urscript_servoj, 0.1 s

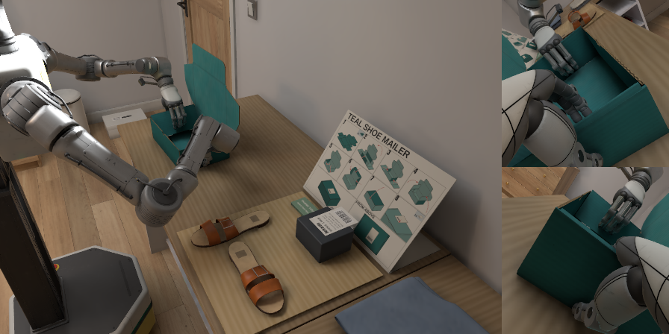R joints 36 45 -39 106 95 -64 -50, 557 -112 21, -1 25 -97, -8 97 25, 5, tips 17 39 133, 25 60 134, 7 61 134, -11 61 131. L joints 33 52 -37 119 85 -66 -30, 532 153 60, 1 -10 -99, -9 99 -10, 50, tips 13 -19 134, 25 -84 135, 6 -86 135, -11 -83 132. Torso joints 702. Base. Camera 163 -1292 857, 37 73 -57, 89 -45 0
servoj([0.6277, 0.7866, -0.6833, 1.8418, 1.6667, -1.1230, -0.8732]) # right
rq_move(242) # right
set_thumb([0.017, 0.039, 0.133]) # right
set_index([0.025, 0.060, 0.134]) # right
set_middle([0.007, 0.061, 0.134]) # right
set_ring([-0.011, 0.061, 0.131]) # right
servoj([0.5839, 0.9119, -0.6407, 2.0831, 1.4802, -1.1501, -0.5211]) # left
rq_move(132) # left
set_thumb([0.013, -0.019, 0.134]) # left
set_index([0.025, -0.084, 0.135]) # left
set_middle([0.006, -0.086, 0.135]) # left
set_ring([-0.011, -0.083, 0.132]) # left
set_torso([0.702])
set_base([0.000, 0.000, 0.0000])

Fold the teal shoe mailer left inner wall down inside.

servoj([0.6107, 0.7758, -0.6843, 1.8181, 1.6776, -1.1171, -0.9067]) # right
rq_move(254) # right
set_thumb([0.019, 0.058, 0.126]) # right
set_index([0.023, 0.052, 0.131]) # right
set_middle([0.007, 0.060, 0.133]) # right
set_ring([-0.011, 0.059, 0.131]) # right
servoj([0.5813, 0.9073, -0.6558, 2.0710, 1.4613, -1.1530, -0.5279]) # left
rq_move(155) # left
set_thumb([0.013, -0.024, 0.133]) # left
set_index([0.025, -0.079, 0.135]) # left
set_middle([0.006, -0.082, 0.135]) # left
set_ring([-0.011, -0.079, 0.132]) # left
set_torso([0.701])
set_base([0.000, 0.000, 0.0004])
